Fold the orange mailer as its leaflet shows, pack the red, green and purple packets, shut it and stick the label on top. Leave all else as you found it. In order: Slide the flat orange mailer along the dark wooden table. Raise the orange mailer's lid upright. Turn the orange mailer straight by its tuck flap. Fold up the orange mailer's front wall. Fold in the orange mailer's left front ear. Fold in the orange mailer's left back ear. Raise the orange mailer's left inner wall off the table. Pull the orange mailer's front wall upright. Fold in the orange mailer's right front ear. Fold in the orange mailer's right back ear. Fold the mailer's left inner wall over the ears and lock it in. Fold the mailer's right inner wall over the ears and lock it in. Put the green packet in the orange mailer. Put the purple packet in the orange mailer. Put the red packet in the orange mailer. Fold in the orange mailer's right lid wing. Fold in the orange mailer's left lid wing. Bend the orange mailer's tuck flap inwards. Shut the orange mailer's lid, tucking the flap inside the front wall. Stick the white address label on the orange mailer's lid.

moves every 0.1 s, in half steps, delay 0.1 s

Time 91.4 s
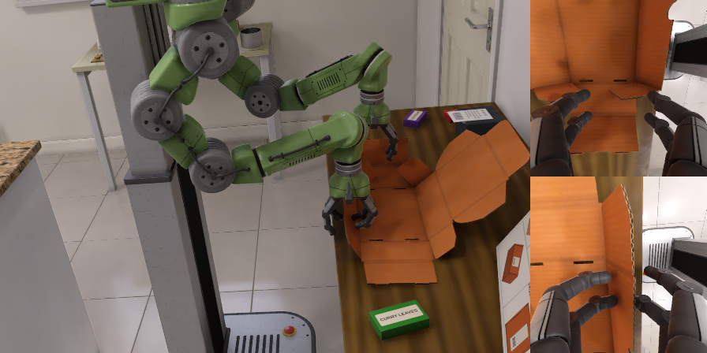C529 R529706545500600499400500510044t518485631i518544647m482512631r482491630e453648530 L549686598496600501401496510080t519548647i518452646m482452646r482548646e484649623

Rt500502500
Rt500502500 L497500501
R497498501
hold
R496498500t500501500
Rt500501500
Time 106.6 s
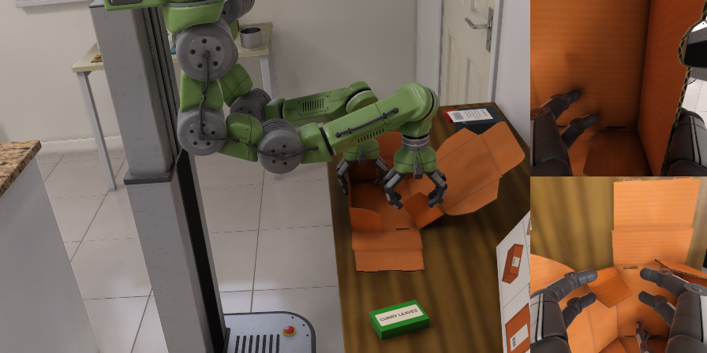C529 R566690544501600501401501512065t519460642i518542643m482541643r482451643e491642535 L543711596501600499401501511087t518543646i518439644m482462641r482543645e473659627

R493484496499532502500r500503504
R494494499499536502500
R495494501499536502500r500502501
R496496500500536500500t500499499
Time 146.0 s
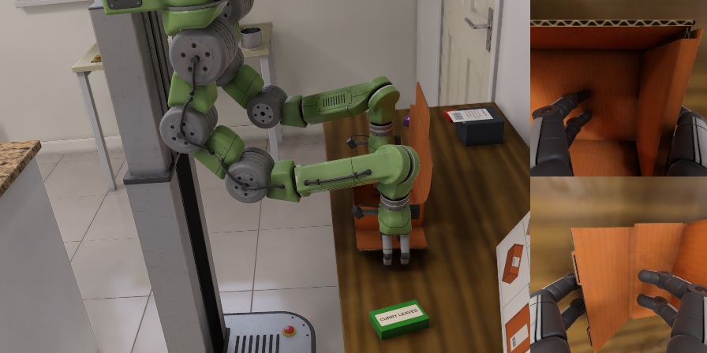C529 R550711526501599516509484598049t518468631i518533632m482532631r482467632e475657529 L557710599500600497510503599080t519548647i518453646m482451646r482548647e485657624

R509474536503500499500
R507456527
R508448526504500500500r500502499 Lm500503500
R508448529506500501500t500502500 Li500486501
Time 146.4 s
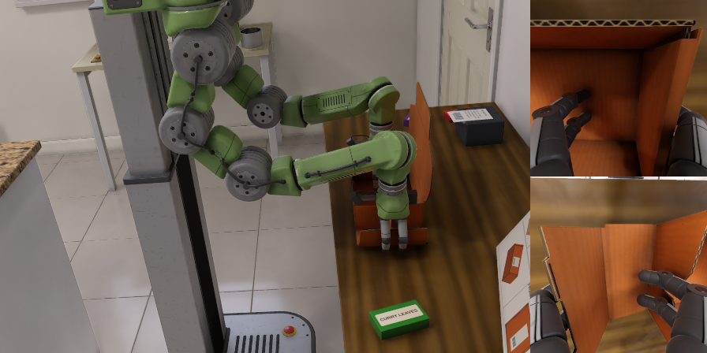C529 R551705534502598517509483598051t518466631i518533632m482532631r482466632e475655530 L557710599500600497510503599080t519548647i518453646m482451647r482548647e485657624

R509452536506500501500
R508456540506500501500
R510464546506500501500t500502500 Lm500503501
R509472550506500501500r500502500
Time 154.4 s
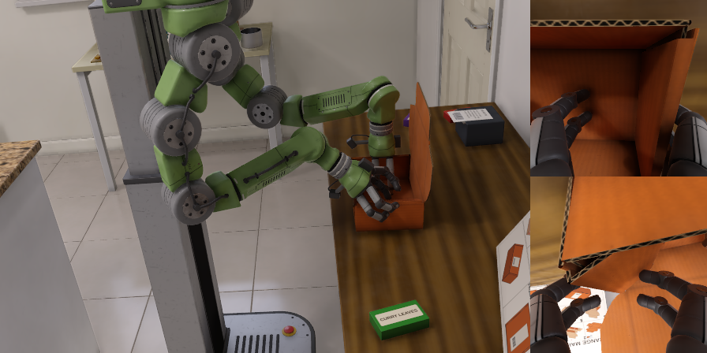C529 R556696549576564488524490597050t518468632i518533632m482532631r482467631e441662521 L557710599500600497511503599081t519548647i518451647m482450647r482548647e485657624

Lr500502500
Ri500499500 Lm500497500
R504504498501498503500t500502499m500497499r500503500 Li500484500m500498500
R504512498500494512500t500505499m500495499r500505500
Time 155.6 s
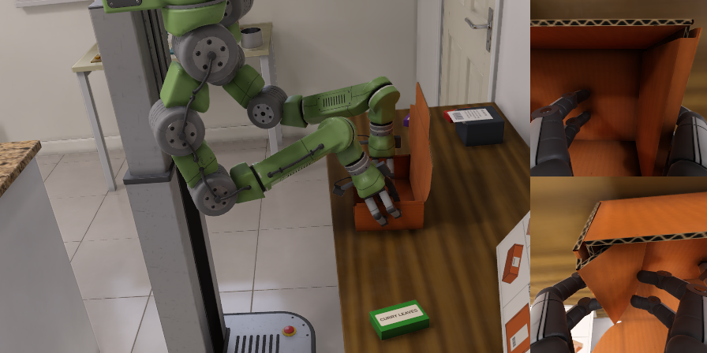C529 R555704550545589496512499599037t518477630i518529630m482522629r482478629e456663530 L557710599500600497511503599080t519548647i518452646m482449646r482549646e485657624

R507516497502494532500t500502500m500498500 Lm500503500
R507512497501496522500t500502500i500496499m500498500r500502500
Rt500502500i500495499m500498500r500502500 Lm500504500
Rt500502500m500497500r500503500 Lm500504501r500499501
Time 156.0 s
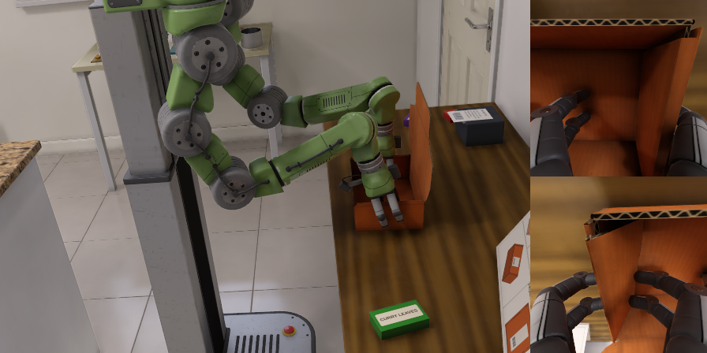C529 R555706550530595497509500600032t518479630i518526629m482520629r482480629e464662532 L557710599500600497511503599080t519548647i518452646m482450646r482549646e485657624

Rt500498501i500496501m500503502r500496502
Ri500496502m500504502 Lm500505501
R503504495t500503500i500501501m500502501r500498501
R504506490t500505500 Li500483501m500506501
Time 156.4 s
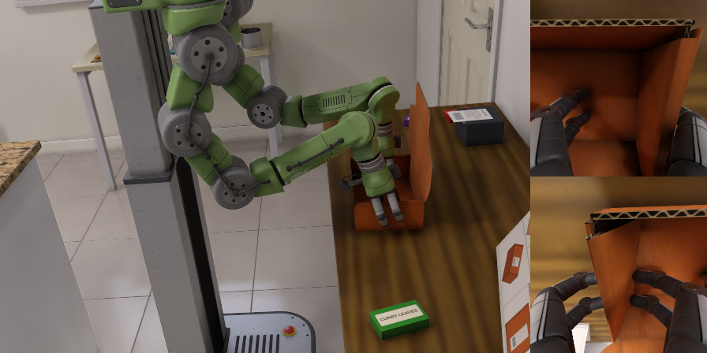C529 R555706550531595497509500600031t518478630i518525631m482523631r482477630e464662532 L557710599500600498511502599080t519548647i518452646m482450646r482549647e485657624

R505508489i500502500r500500501
R505508489t500503500r500499500 Lm500507501
R505508489r500499500 Lr500498500
Ri500499500m500499500 Lm500508501
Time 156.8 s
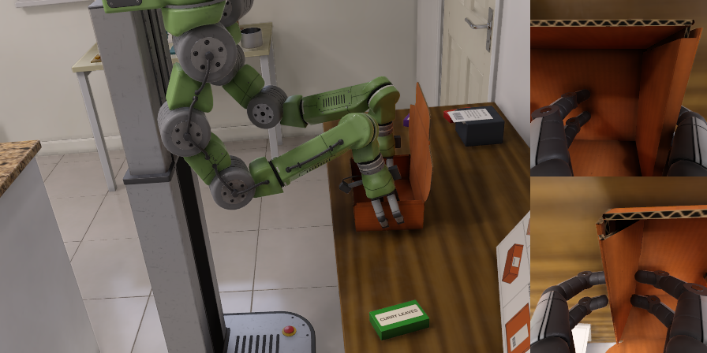C529 R555706548531595497509500600029t518484630i518529631m482524631r482477631e463662532 L557710599500600497511503599080t519548647i518452646m482450646r482549647e485657624

R505508491i500499500m500499500
Rm500499500
Ri500499500m500499500 Lm500509501
Rt500499499i500493498m500493498r500506498
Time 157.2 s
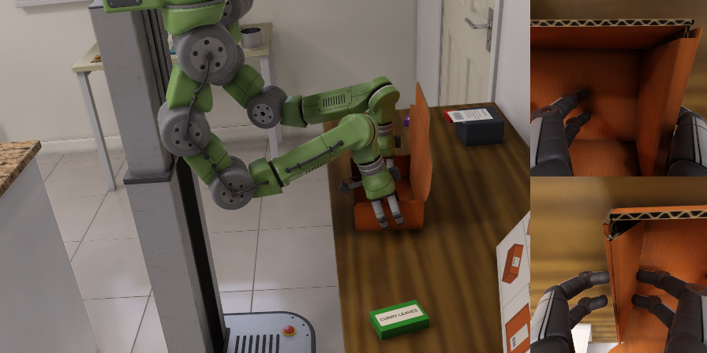C529 R555707548531595497509500600030t518484630i518529631m482525631r482477631e463662532 L557710599500600497511503599080t519548647i518452646m482450647r482549646e485657624

Rt500508494i500480491m500481490r500518490 Lm500510501
Rt500515489i500469482m500470481r500528482 Lr500497501
Rt500516490i500469481m500470480r500525483 Li500484500m500510500
R504506498i500480489m500478487r500520488 Li500490500
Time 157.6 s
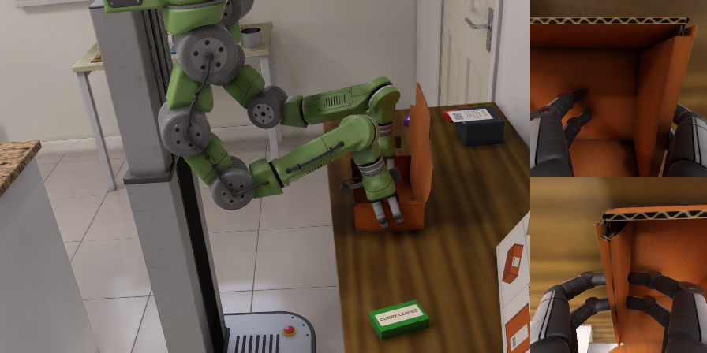C529 R555707547530595497509500600009t518489626i518513624m482513625r482489625e463662532 L557710599501600497510503599091t519548647i518441647m482452646r482550646e485658624

R502506501i500487495m500482490 Li500496500m500509501
R502512501i500489496 Lt500498500i500498501r500494501
R503514502 Lt500493500i500512502m500514500r500489500
R503514502t500510493i500488495 Li500514502m500513500
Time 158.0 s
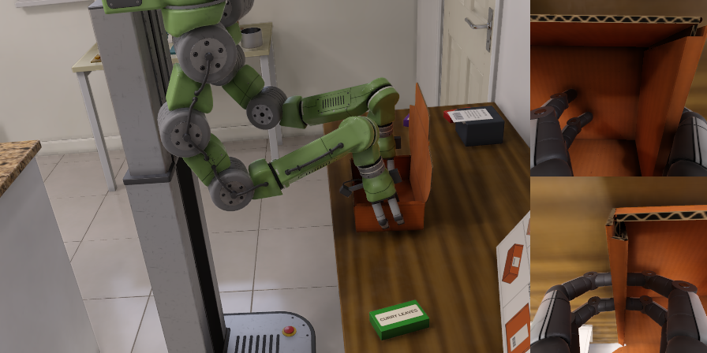C529 R555708547531595497509500600006t519491626i518513624m482512626r482491625e463662532 L558710598502600498510502600099t519548647i518433646m482454645r482549647e485658624

Li500515502
Li500516503r500491500
Lt500493500i500517503m500509501r500490500
R504502500500500500500 Lt500492500i500518503m500509501r500489500
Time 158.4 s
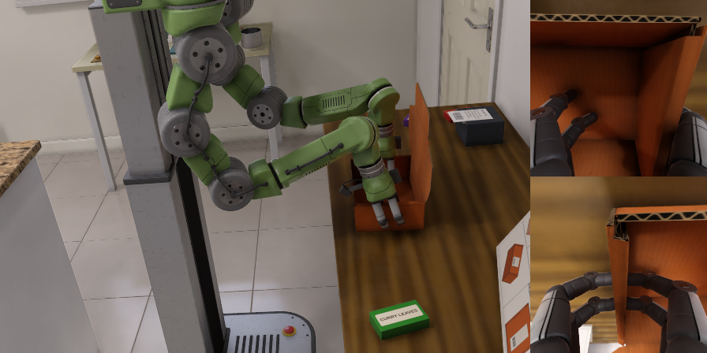C529 R555708547531595497509500600006t519491626i518513624m482512626r482490625e463662532 L558710599502600499509501600096t519547647i518435645m482463644r482547646e485658624

Lt500491500i500520503m500509500r500487500
Rt500510492i500489496r500517488 Lt500490500i500522503m500509499r500485500
Lt500489499i500523503m500509497r500484499
R503502499 Lt500488499i500525503m500508496r500482499
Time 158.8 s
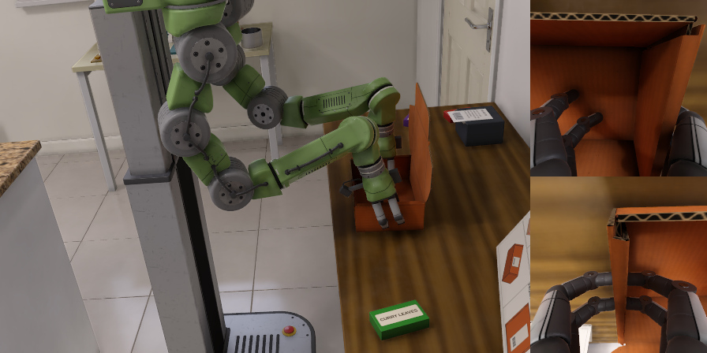C529 R555707547531595497508500600006t519491626i518512625m482512626r482490625e462662532 L558710599501600499509501600090t519544647i518438645m482472643r482544646e485658624

Rr500517487 Lt500486498i500528502m500507493r500480498
Lt499485498i500529502m500506494r500478498
Rt499511491 Lt499485497i500529501m500504494r500477497
Lt500482493i500534500m500506489r500474489
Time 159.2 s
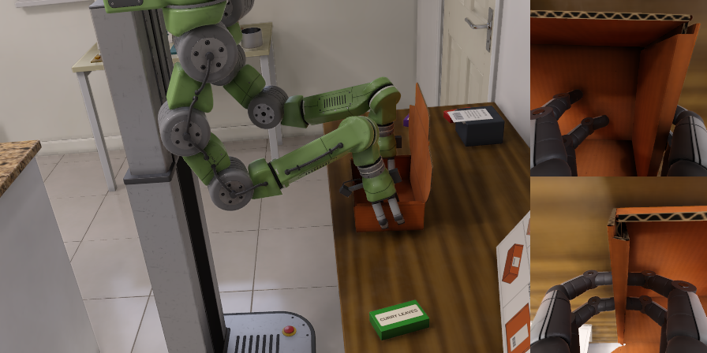C529 R555707547531595497508500600006t519491626i518512625m482512626r482490625e462662532 L558710600501600498508501600081t518541646i518444644m482480636r482541646e485658624

Rt500506496i500494498m500491495r500510494 Lt500481488i500533500m500505490r500474488
Rt501500500i500499500m500499500r500501500 Lt500483489i500529501m500501494r500477489
Rt501499500i500501500m500501500r500499500 Lt500488492i500520503m500494500r500484493
Rt500498500i500502500m500502500r500499500 Lt500492496i500514504m500491503r500489496
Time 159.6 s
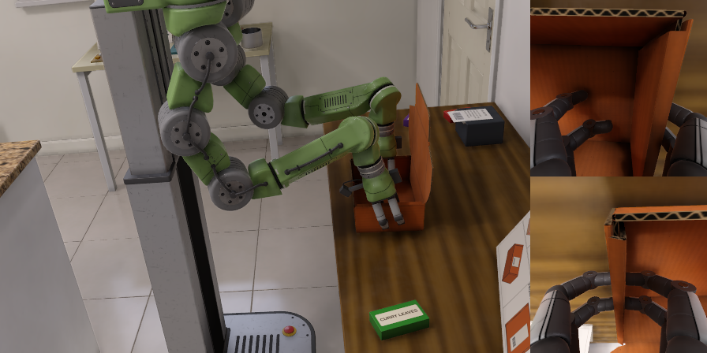C529 R555707546531595497509500600008t519488627i518512625m482512626r482488626e462662532 L558711600500600495508505600070t519536639i518451642m482483627r482537641e485658624

Ri500503500m500503500r500499499 Lt500495498i500509504m500490503r500493497
Rt500500499i500502500r500500499 Lt500497499i500506504m500492502r500496498
Rm500502500 Lt500498499i500504504m500494501r500496498
Ri500501500 Li500502504m500496501r500497499
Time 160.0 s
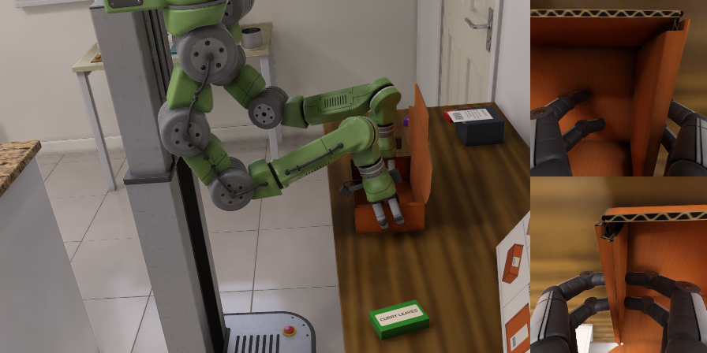C529 R555707546531595497509500600014t519486627i518516625m482515626r482486626e462662532 L558711599500600496509504600070t519538639i518452642m482473630r482538640e485658624

Rm500499500 Lt500498499i500501504m500497501r500497499
Rm500499500r500502499 Li500500505m500497501r500498500
R502504504499500495500 Lt500498500
R501506505497498486500t500502500i500499500 Li500499504
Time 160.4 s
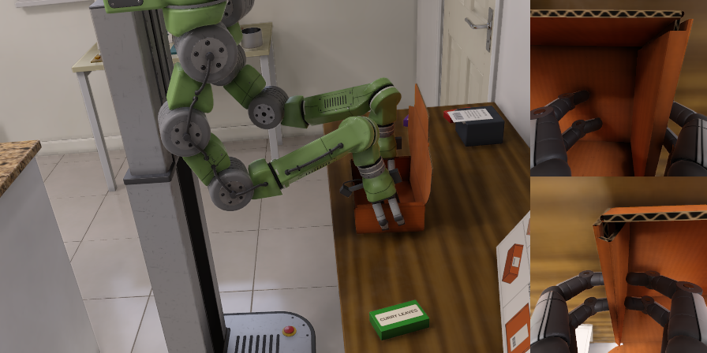C529 R555707547532595497509500600015t519486627i518517626m482515626r482486626e462662531 L558711599500600497509503600070t519539639i518453643m482470631r482539640e485658624

R500502504496496476500r500503500 Lr500498499
R500490504495496469500 Lt500498499m500499500
R499480506495494466500t501503499i500498500r500504499 Li500498504
R499472506495494466500
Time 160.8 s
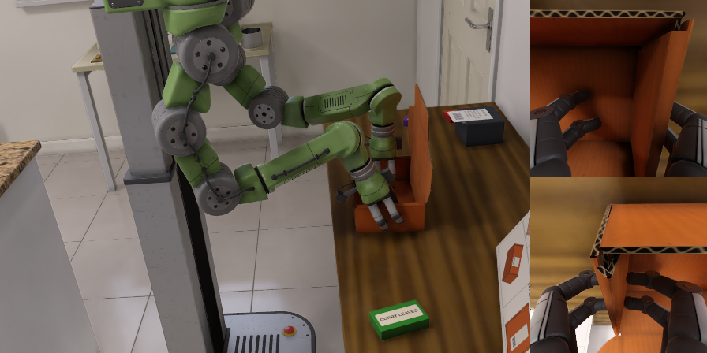C529 R555706547549587495506502600016t519485628i518517626m482514626r482485628e452663528 L558711599500600497509503600070t519539639i518453643m482469631r482540640e485658624

R500470504492492467500t500504498r500506496
R500470504488490467500
R500472507488488467500t499504498i500498499r500507495
R499474509487488468500t500503497
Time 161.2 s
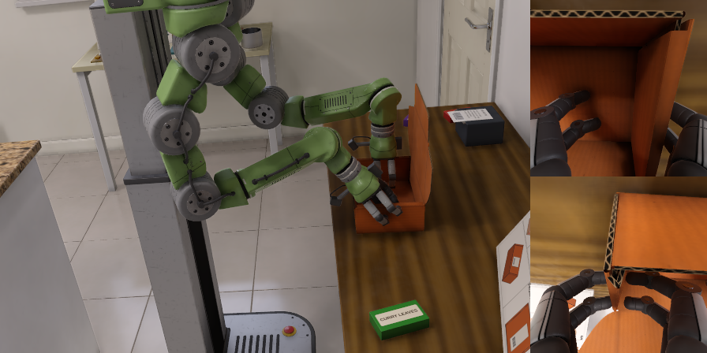C529 R555700547568573493501508600014t520487628i518517626m482514626r482483628e442662524 L558711599500600497509503600070t519539639i518453643m482469631r482540640e485658624

R499478509490490475500t499503497i500497498r500509494
R500486507493494484500r500509494
Rt499504497r500505497
Rr500498501
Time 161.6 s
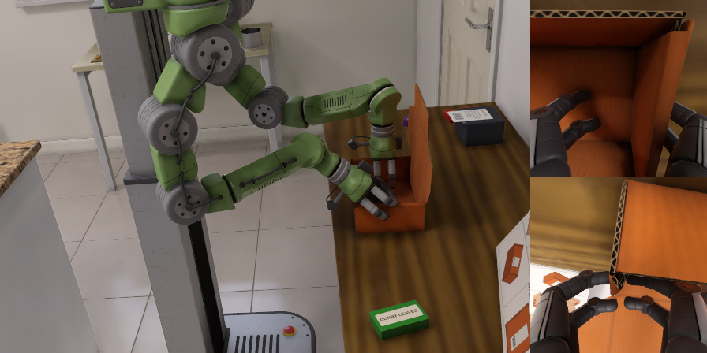C529 R555698548576564493498513599015t519485628i518516626m482514626r482492622e437661521 L558711599500600497509503600070t519539639i518453643m482469631r482540640e485658624

Rt500505496r500496503
Rt499499502i500504505m500500504r500497508
Rt499498503i500505505r500498507
R502498504499498502500m500499503r500500504
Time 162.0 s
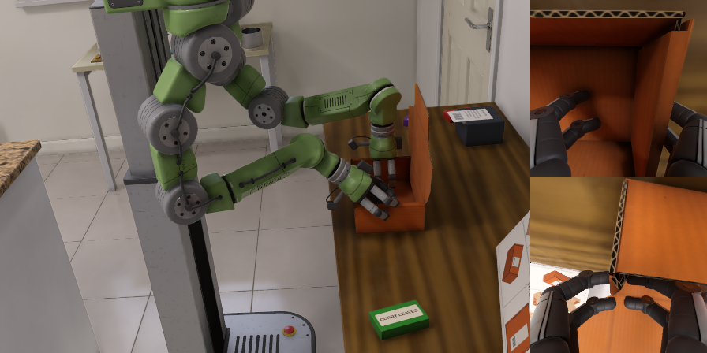C529 R555697548576564493498513599019t519484630i518519629m482515629r482488629e437661521 L558711599500600497509503600070t519539639i518453643m482469631r482540640e485658624

R503502502m500496501r500503501
Rr500505500
R504504500m500495500
R504504500498500499500m500495500r500505500
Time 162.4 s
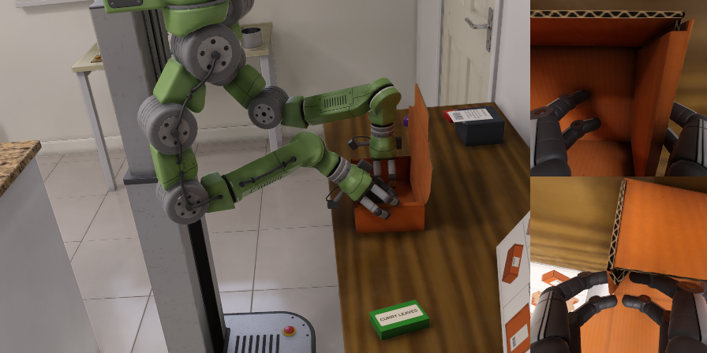C529 R555697548576565493497514599023t518483631i518521630m482511630r482492630e438661521 L558711599500600497509503600070t519539639i518453643m482469631r482540640e485658624

Rm500495500r500504500
R503508499m500495500
R503514499t500503499i500497499m500498498r500502498
R503520499t500507497i500491497m500493495r500508495
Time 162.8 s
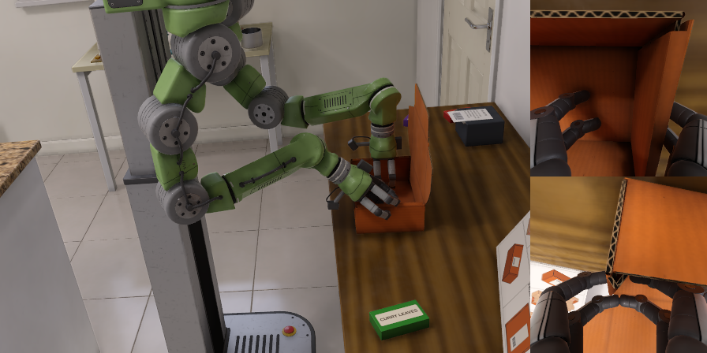C529 R555698548577564493497515599023t518483631i518521630m482507631r482494630e438661521 L558711599500600497509503600070t519539639i518453643m482469631r482540640e485658624

R503524499t500510494i500486493m500488491r500512491
R500530500t500510495i500487494m500488492r500512493
R500534500t500511495i500489495m500487492r500512493
R497538501i500494497m500487493
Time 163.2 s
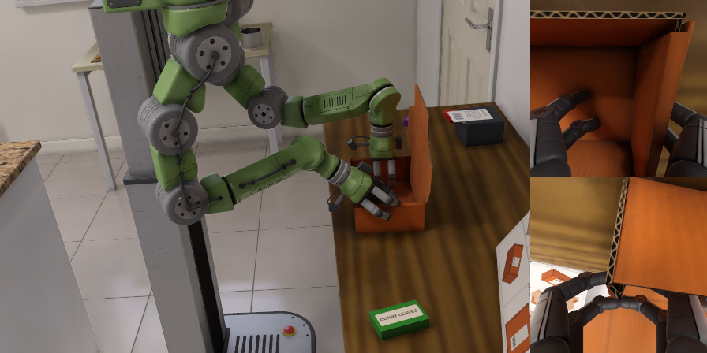C529 R555698548578563493497516599011t518484629i518511626m482507629r482496628e438661521 L558711599500600497509503600070t519539639i518453643m482469631r482540640e486658624

R497544501i500496498
R498546499
R498548499
R498548499
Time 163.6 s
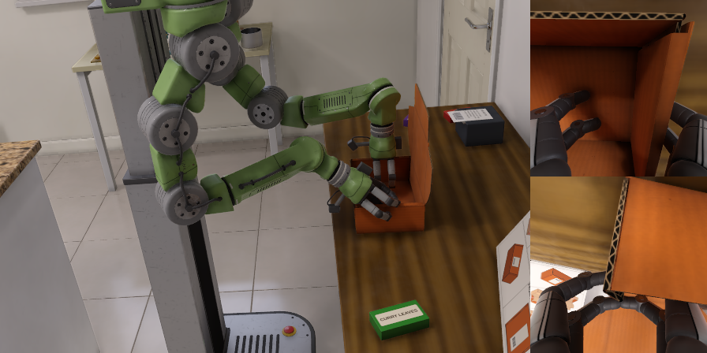C529 R556699548578562493496516599009t518484630i518508625m482507628r482496628e438661521 L558711599501600497509502600070t519539639i518453643m482469631r482540640e486658624

hold
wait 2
R498552499
R498556499
hold
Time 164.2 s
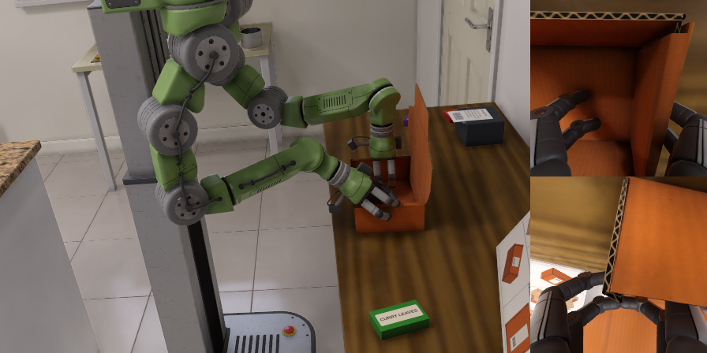C529 R556699548578562492497517599009t518483630i518508625m482507628r482496627e438662521 L558711599501600498509502600070t519539639i518453643m482469631r482540640e486658624

R497558498
hold
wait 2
R497548498t500506498i500499500m500493498r500506498
R497536498t500501500i500499500m500499500r500501500
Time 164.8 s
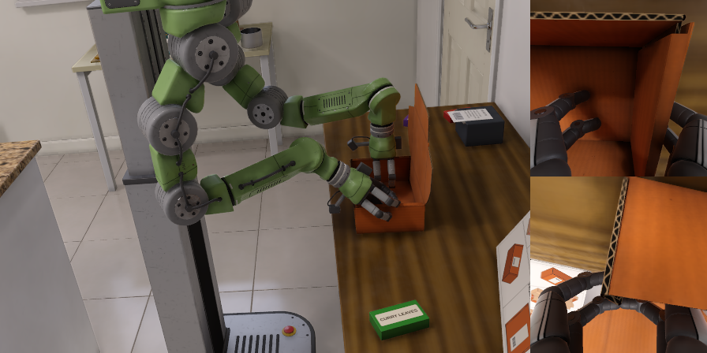C529 R556699548579561492497517599009t518483630i518508625m482507628r482496627e438662521 L557711599501600498509502600070t519539639i518453643m482469631r482540640e486658624

R499528497t500499500i500501500m500501500r500499500
R500518496506502506500t500498500i500503500m500502500r500499500
R499512495t500498500i500504500m500502500r500498501
R498504492t500498500m500502500r500497502
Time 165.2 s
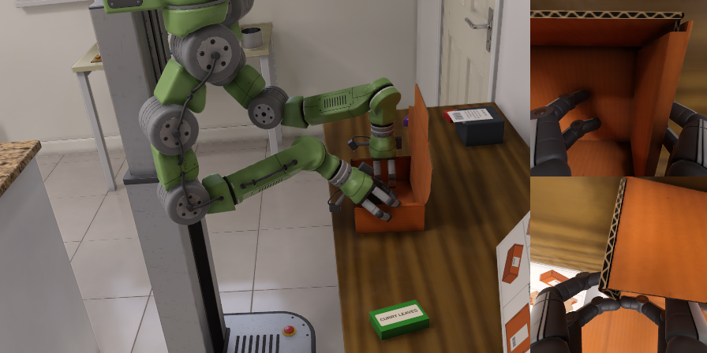C529 R556699548577564493497515599014t518480630i518510625m482509628r482494626e438662521 L558711599500600497509503600070t519539639i518452643m482469631r482539639e485658624

R498502492t500495501i500508503m500509501r500487504
R499498490t500497500i500510504m500509502r500483505
R500498488502500501500t500501500i500511505m500508502r500481505
R499498486i500509504r500482505 Li500498504
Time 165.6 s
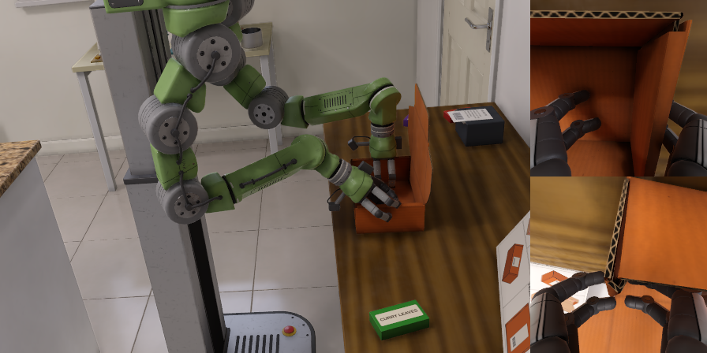C529 R555698547576564494497514599028t518477630i518521629m482517630r482482629e437661521 L558711599500600497509503600070t519539639i518452643m482469631r482539639e485658624

R502500489i500506503r500493502
Rm500501500r500503500
Ri500500501r500506499
Ri500498500m500501500
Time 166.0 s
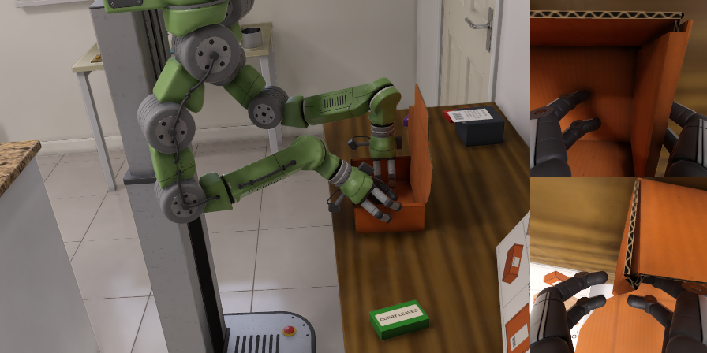C529 R555698546576565494497513599032t518480630i518528632m482519630r482477631e436661522 L558711599500600497509503600070t519539639i518452643m482469631r482539639e485658624

Ri500496500
Ri500495500
R504504498504504505500t500497500i500498499m500503500r500498500
R505504499513512513500
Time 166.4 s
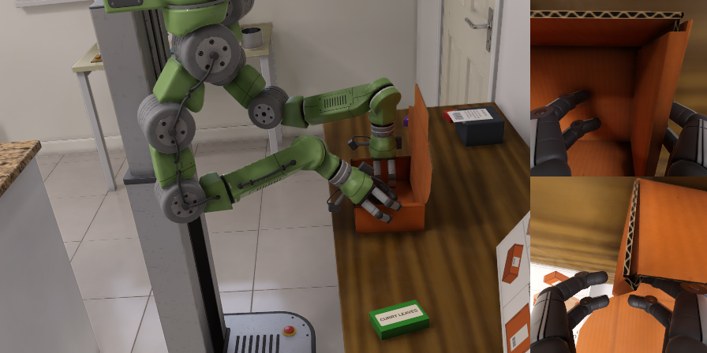C529 R555698546575565494498512599031t518479630i518526633m482520630r482479631e437661522 L558711599500600497509503600070t519539639i518452643m482469631r482539639e485658624

R505506499519518519500t500498500i500498498
R504510500521520522500
R506514501517516527500
R506518501511510532500i500498499
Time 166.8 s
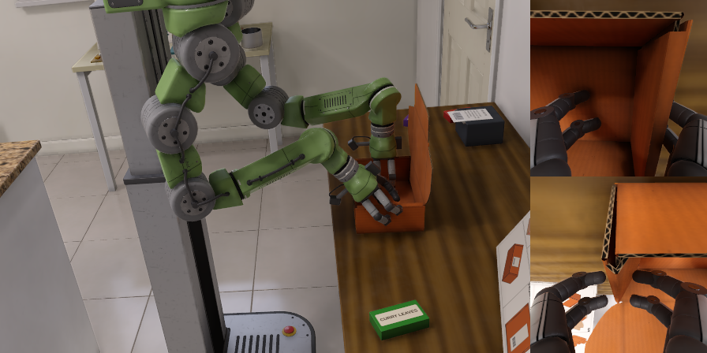C529 R555700546564577494509500600032t518477630i518525631m482523630r482477631e443662525 L558711599500600497509503600070t519539639i518452643m482469631r482539639e485658624

R508520502504504535500
R505524503503500537500
R506524501503496537500
R504522500500494538500
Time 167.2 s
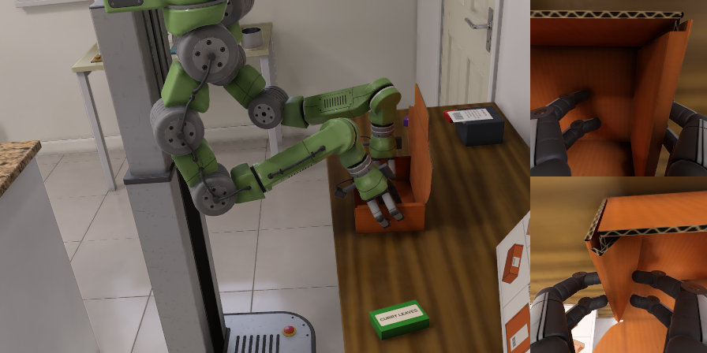C529 R556704547543590497510499599032t518477630i518524630m482523630r482477631e456662530 L558711599500600497509503600070t519539639i518452643m482469631r482539639e485658624

R504514500500496531500
hold
Ri500499500
R501502498
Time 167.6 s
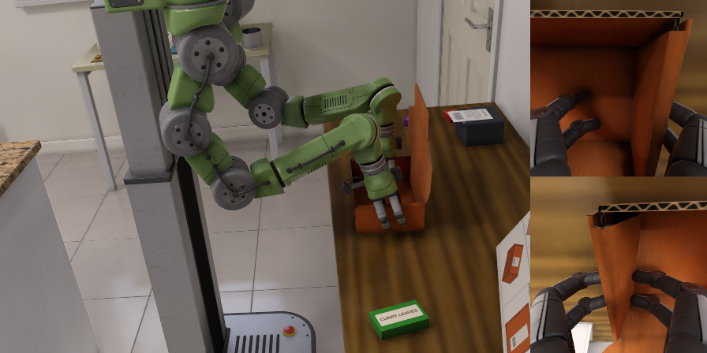C529 R556706547530595497509500600032t518477630i518524630m482523630r482477631e463662532 L558711599500600497509503600070t519539639i518452643m482469631r482539639e485658624

hold
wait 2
R499500502
hold
R500500500500498500500i500499501
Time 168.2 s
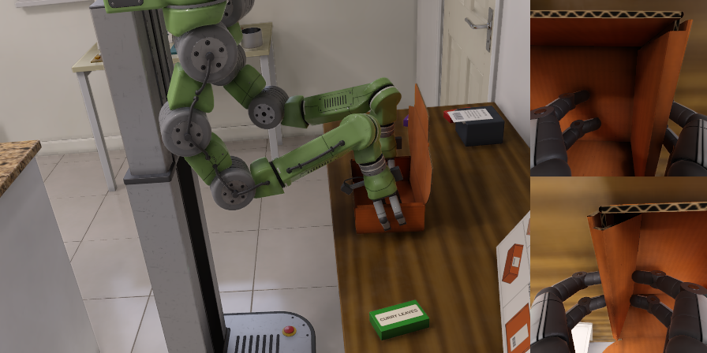C529 R555706547531595497509500600032t518477630i518524630m482523630r482477631e463662532 L558711599500600497509503600070t519539639i518452643m482469631r482539639e485658624

hold
hold
hold
R502504497t500505500m500495500r500505500
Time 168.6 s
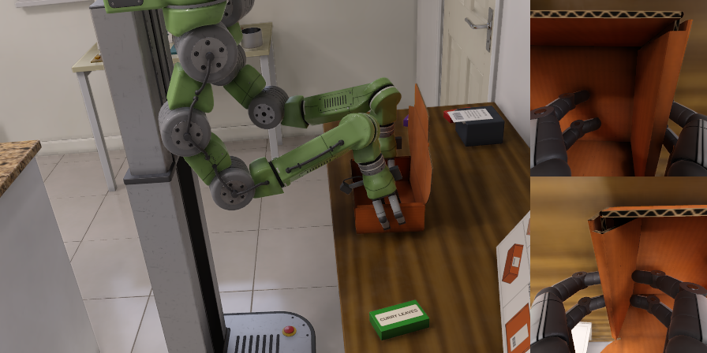C529 R555706547531595497508500600032t518477630i518524631m482523630r482477631e463662532 L558711599500600497509503600070t519539639i518452643m482469631r482539639e485658624

R501506494i500499499
R501506491r500505500
R501504491t500502500r500505500
R502504492t500502500m500501500r500505500
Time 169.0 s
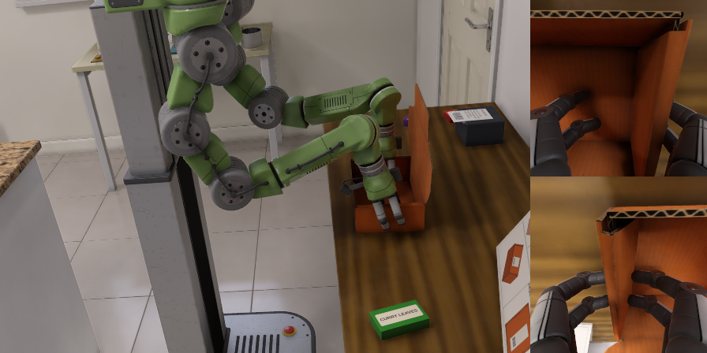C529 R555706546531595498508500600026t518482630i518524630m482520631r482483631e462662532 L558711599500600497509503600070t519539639i518452643m482469631r482539639e485658624

R501504494t500502500m500500499r500505500
Rt500503500m500500499r500505500
R502502497t500503500m500499500r500505500
R502502497t500503500m500500501r500505500
